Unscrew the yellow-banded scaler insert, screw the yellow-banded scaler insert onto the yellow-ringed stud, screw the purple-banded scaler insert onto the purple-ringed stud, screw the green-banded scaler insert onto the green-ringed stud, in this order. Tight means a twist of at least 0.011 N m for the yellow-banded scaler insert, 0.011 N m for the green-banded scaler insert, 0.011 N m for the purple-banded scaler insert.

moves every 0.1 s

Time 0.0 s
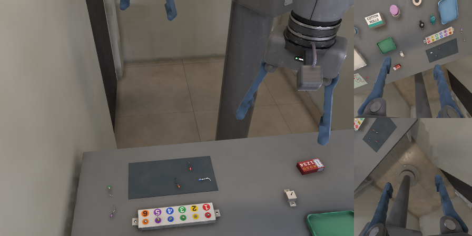C543 R483582434500600500410500544124e444512507 L547592340500600500410500544124e625510364

hold
L501500499
L503500497500499500500
L506500492500497501500
L510501487500494502500
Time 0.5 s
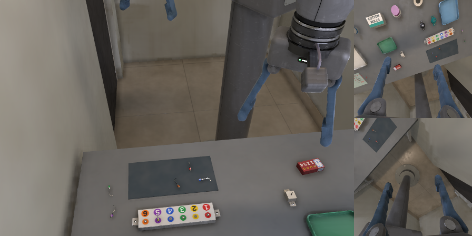C543 R483582434500600500410500544124e444512507 L548592338499600500410499543124e625510364

L515502481500492503500
L521504476500489504500
L525506473500487504500
L529510471501486505500
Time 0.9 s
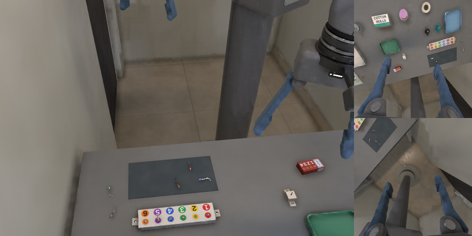C543 R483582434500600500410500544124e444512507 L554593331495600500405495531124e632515365

L530516470501485505500
L531523470502484505500e527544501
L528530472504483505500e524550500
L524537476505484505500e519556498
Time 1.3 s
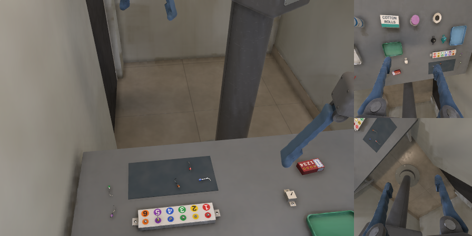C543 R483582434500600500410500544124e444512508 L564600321488599502402488513124e641528365

L517545481507485505500e512560497
L508551486508487505500e504563496
L496556491508489504500e494565494
L483558497508492503500e483565492
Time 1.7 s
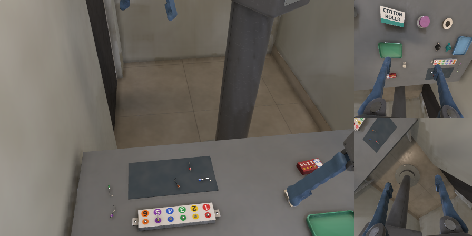C543 R483582434500600500410500544124e444512508 L567616316482598509402482497124e644548364

L470558502508494502500e472563490
L456555507508497501500e461558488
L445550511507500499500e451551487
L436543514505503498500e443543487
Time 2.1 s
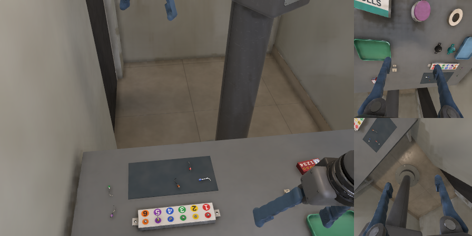C543 R483582434500600500410500544124e444512507 L553634319481596518402482492124e633568360

L429534516503505497500e437535487
L426525516500507496500e433526488
L424515516498508496500e430517490
L425506515496509495500e430508492
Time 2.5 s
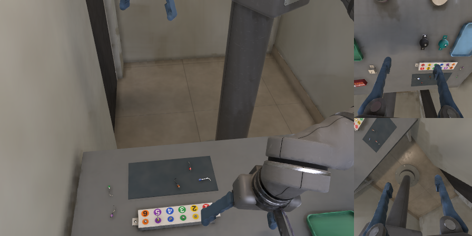C543 R483582434500600500410500544124e444512507 L529642324486597520401486500124e611578356

L428498514494510495500e431500494
L432492512492509495500e435494496
L438487510491509495500e440489498
L444483508490508495500e445486500
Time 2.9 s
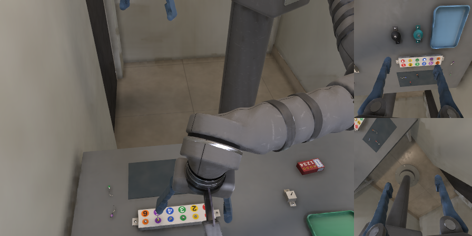C543 R483582434500600500410500544124e444512507 L508640328494599514401492511124e589577355

L452481506490507496500e452484501
L459480504490506496500e459484502
L467482503491505497500e467485503
L474484502493504498500e474487503
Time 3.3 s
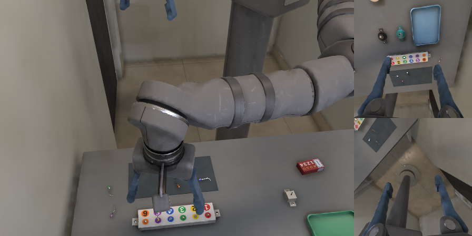C543 R483582434500600500410500544124e444512507 L494634329499600504402498518124e575572355

L482488501495503499500
L489493500
L494496500498501500500
L498499500
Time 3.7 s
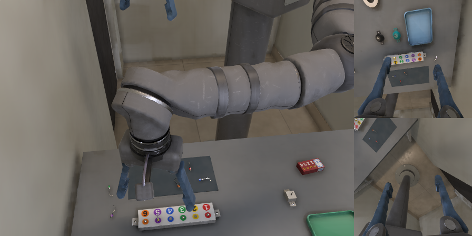C543 R483582434500600500410500544124e444512507 L491632329500600500402500520124e570570356

hold
hold
L500506500500500500460
L500512500500500500460
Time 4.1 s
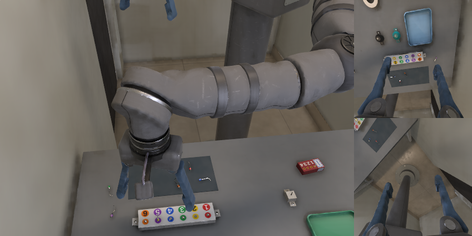C543 R483582434500600500410500544124e444512507 L491632329500600500402500520124e570570356

L500520501500500500460
L500525501
L500528501500500500460
L500529501500500500460
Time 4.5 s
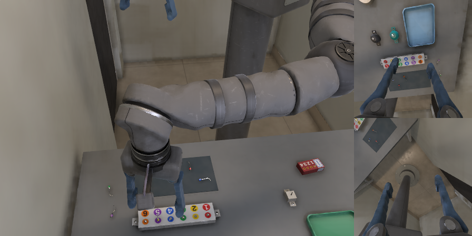C543 R483582434500600500410500544124e444512507 L491640329500600500402500520084e570573357

L500529501500500500460
L500528500500500500460
L500527500500500500460
L500524500500500500470
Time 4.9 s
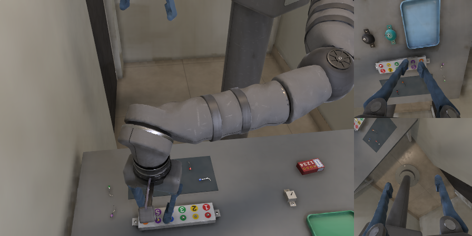C543 R483582434500600500410500544124e444512507 L491649330500600500402500520018e569578359

L500518500
L500513500
hold
hold
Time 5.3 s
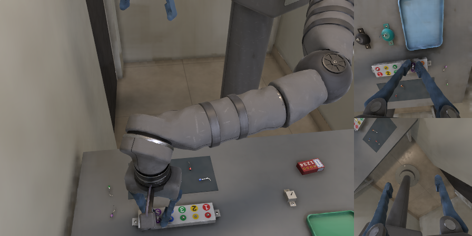C543 R483582434500600500410500544124e444512507 L491653330500600500402500521014e568580360

hold
L500501500500500500486
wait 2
L500500500
hold
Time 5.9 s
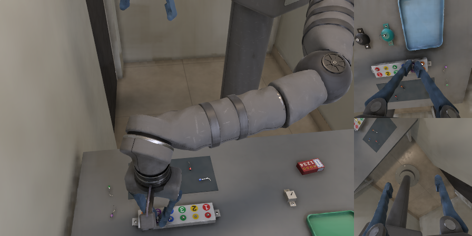C543 R483582434500600500410500544124e444512507 L491654330500600500402500521004e568580360

hold
L500500500500497500500
L500500500500485500500
L500500500500470500500
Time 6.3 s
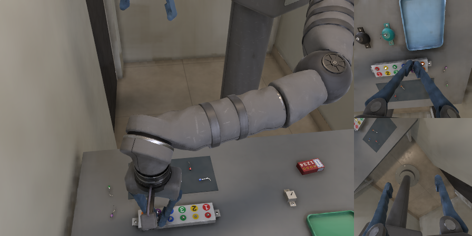C543 R483582434500600500410500544124e444512507 L491654330500600500401500516003e568580360

L500500500500458500500
L500500500500456500510
L500500500500467500500
L499500501500481500500
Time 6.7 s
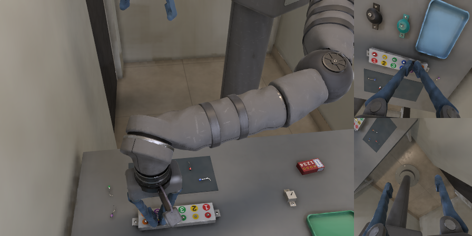C543 R483582434500600500410500544124e444512507 L491654330500600500404500473003e568579359

L496500505
L494500509
L497500510500500500492
L503500506
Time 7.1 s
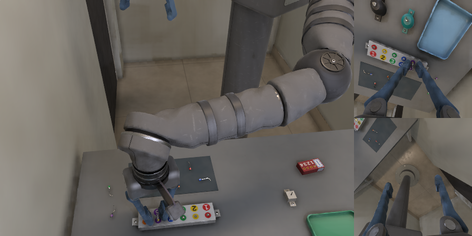C543 R483582434500600500410500544124e444512507 L489653332500600500406500466016e567579360

L509500493
L511500481
L506499479
L500499486
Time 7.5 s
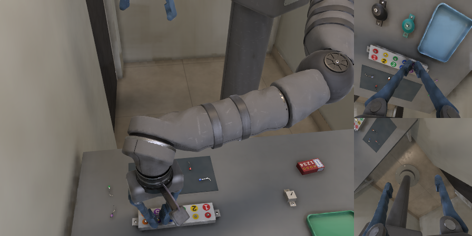C543 R483582434500600500410500545124e444512507 L491654328500600501406500466007e569579359

L494499503
L490499518499500500500
L494500521
L500500514
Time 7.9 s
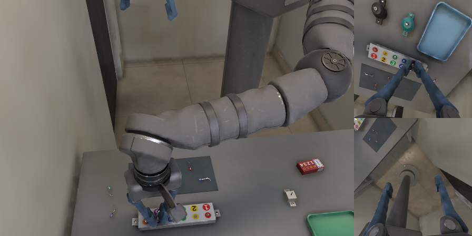C543 R483582434500600500410500544124e444512507 L490653331500600500406500466006e568579360

L506500496
L510500482
L506500479
L500500487
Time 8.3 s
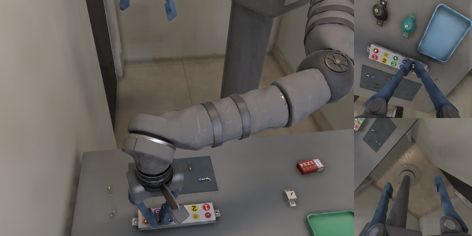C543 R483582434500600500410500545124e444512508 L491653328500600500406500466006e569579359

L494500503
L490500518
L494500520
L500500514
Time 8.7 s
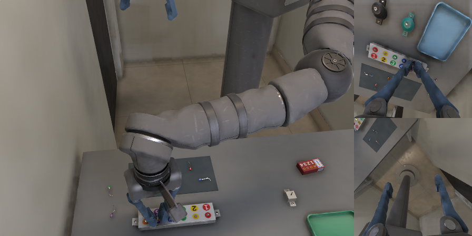C543 R483582434500600500410500544124e444512507 L490653331500600500406500466007e568579360

L506500497
L510500482
L506500479
L501500486
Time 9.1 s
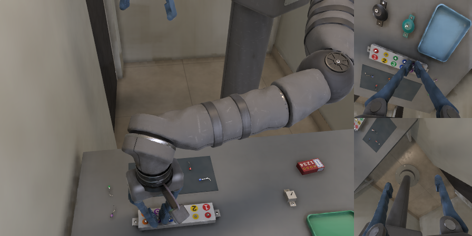C543 R483582434500600500410500545124e444512508 L491653328500600500406500466006e569579359

L494500504
L490499518
L494499521
L500500514
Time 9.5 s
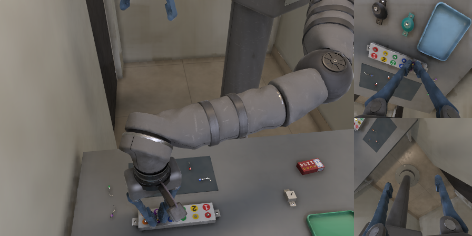C543 R483582434500600500410500544124e444512507 L490653331500600500406500466006e568579360

L506500497
L510500482
L506501479
L500501486
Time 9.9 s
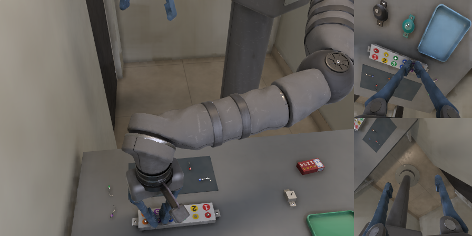C543 R483582434500600500410500545124e444512508 L491653328500600500406500466006e569579359

L494501503
L490500518
L494500521
L499501515
